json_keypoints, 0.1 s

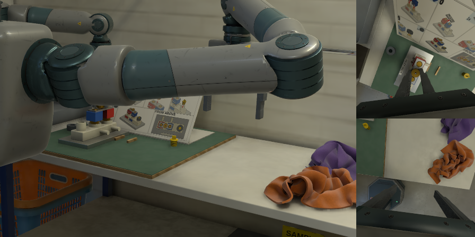R 417 -434 220, 0 0 -100, 0 -100 0, 128. L 622 132 126, 0 0 -100, 55 -84 0, 27. Base. Camera -775 -967 495, 84 49 -23, 51 -86 4
{"right": {"points": [416.9, -433.8, 339.9, 416.8, -359.8, 220.0, 416.5, -507.8, 219.9]}, "left": {"points": [622.2, 132.5, 245.5, 635.2, 112.4, 125.6, 609.6, 151.7, 125.4]}, "base": [0.0, 0.0, 0.000]}

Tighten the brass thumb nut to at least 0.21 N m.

{"right": {"points": [416.8, -433.6, 339.7, 416.7, -359.7, 219.7, 416.5, -507.7, 219.8]}, "left": {"points": [622.2, 132.5, 245.8, 629.8, 125.3, 125.8, 615.3, 139.1, 125.7]}, "base": [0.1, 0.0, 0.000]}
